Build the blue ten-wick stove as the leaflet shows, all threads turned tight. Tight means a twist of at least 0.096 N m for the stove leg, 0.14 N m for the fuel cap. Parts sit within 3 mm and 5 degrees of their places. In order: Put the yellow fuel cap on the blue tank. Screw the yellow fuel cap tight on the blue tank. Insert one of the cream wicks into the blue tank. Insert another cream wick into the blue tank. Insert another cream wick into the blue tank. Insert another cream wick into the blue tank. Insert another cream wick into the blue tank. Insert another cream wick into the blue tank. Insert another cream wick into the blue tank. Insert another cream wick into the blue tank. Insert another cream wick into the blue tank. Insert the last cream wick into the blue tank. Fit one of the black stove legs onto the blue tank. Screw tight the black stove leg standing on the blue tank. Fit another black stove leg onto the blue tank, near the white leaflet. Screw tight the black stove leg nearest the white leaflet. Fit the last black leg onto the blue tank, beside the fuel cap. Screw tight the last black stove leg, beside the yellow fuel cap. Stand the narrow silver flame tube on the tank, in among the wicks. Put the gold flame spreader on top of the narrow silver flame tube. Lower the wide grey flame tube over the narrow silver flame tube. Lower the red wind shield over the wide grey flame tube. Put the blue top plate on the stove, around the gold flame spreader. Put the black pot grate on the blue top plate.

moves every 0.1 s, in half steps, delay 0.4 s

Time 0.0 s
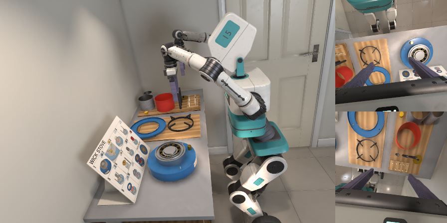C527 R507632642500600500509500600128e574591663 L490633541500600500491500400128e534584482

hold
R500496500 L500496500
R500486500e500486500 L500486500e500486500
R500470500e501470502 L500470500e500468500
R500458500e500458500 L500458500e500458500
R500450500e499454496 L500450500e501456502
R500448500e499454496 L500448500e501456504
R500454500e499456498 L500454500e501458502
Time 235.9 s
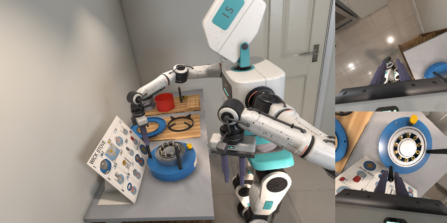C527 R441674493500600500546500411024e500601540 L531652387500600500408500540037e592615355

R499498498500452500500
R500498500500476500500
hold
hold
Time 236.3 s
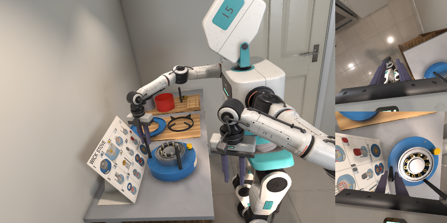C527 R441674493500600500596500471017e500602540 L531652387500600500408500540037e592615355

hold
hold
hold
hold
hold
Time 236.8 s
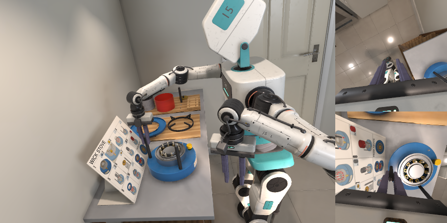C527 R441674493500600500598500482017e500602540 L531652387500600500408500540037e592615355

hold
R500496500500530500500
R500496500500564500500e504488499
R500498500500586500500
R500498500500598500500
R500498500500604500500
R500498500500606500500
R500498500500606500500
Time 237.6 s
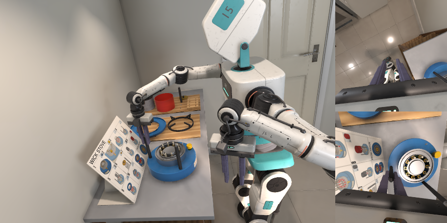C527 R441674493500600500591500459017e500602540 L531652387500600500408500540037e592615355

R500496500500606500500
R500496500500606500500
R500496500500606500500
R500496500500606500500
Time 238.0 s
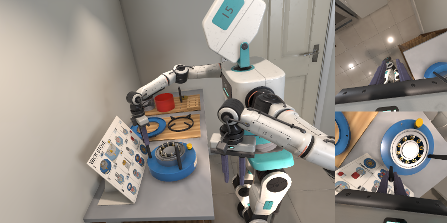C527 R441674493500600500538500408017e500601539 L531652387500600500408500540037e592615355

R500496500500606500500
R500496500500606500500
R502496499500608500500
R502496499500608500500e505484496
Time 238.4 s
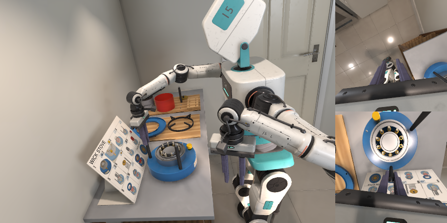C527 R441674493500600500461500408017e500600539 L531652387500600500408500540037e592615355

R502498499500608500500
R501498502500608500500
R501498502500602500500
R500498500500580500500
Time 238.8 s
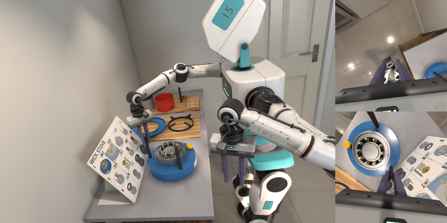C527 R441674493500600500407500463018e501599538 L531652387500600500408500540037e592615355

R500498500500552500500
R500498500500526500500
hold
hold
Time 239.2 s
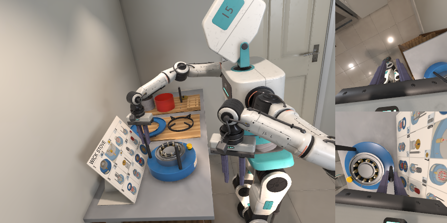C527 R441674493500600500408500539018e501597538 L531652387500600500408500540037e592615355

R500498500500502500510
R500498500500502500507
hold
hold
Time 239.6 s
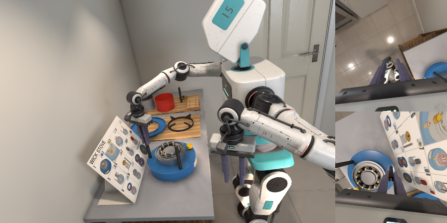C527 R441674493500600500419500559017e501596537 L531652387500600500408500540037e592615355

R503496501
R503484501
R500464500500498500500
R500432500500486500500
R501406502500470500512
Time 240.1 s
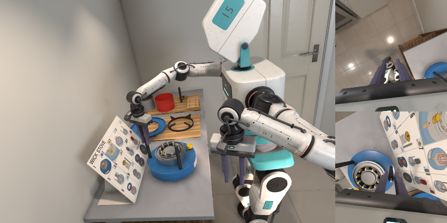C527 R441673493500600500420500560024e501596537 L531652387500600500408500540037e592615355

R504406518500452500500
R511422541502442499500
R518446577502438499500
R525466602500436500500
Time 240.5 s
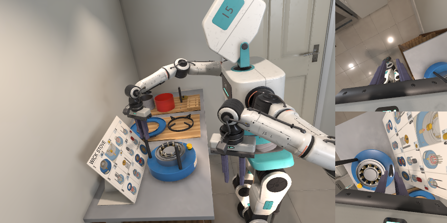C527 R441662493500600500416500554024e502593537 L531652387500600500408500540037e592615355

R528480615499436498500
R530488619499436498500
R532494618500436500500
R530496619502436499500
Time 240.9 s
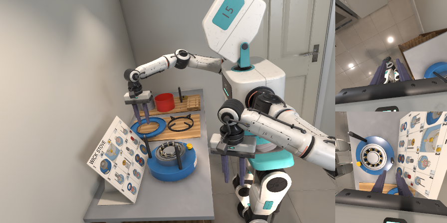C527 R444647505500600500401499513036e504583546 L531652386500600500408500540037e592615355

R530498619501436497500e541502592
R530500619501436497500
R530500619502436499500
R530502619502436499500
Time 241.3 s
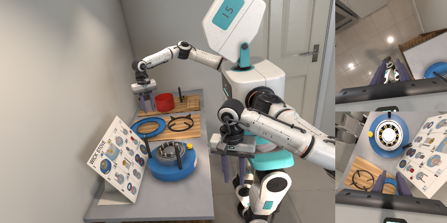C527 R451645534499600500409499459036e512578579 L531652387500600500408500540037e592615355

R530502621502436499500
R528502620502436499500
R530504619502436499500
R530506619502434499500e551522549
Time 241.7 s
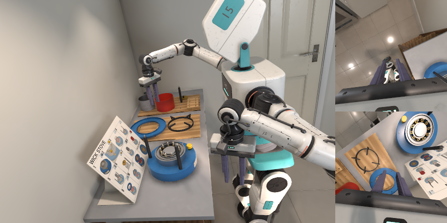C527 R456645557499600500433499425036e520579594 L531652387500600500408500540037e592615355

R530508619500434500500e550522543
R529510617499438498500e546524536
R527516605502450499500
R522522588502462499500
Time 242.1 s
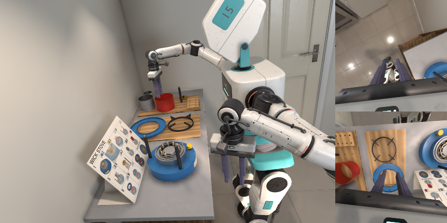C527 R463646587499600500482500402036e534587612 L531652387500600500408500540037e592615355

R512528555502480499500
R505526524502494499500
R500516506
hold
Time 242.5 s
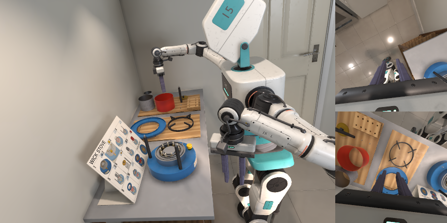C527 R468648608500600499517499401036e541591618 L531652387500600500408500540037e592615355

hold
hold
hold
hold
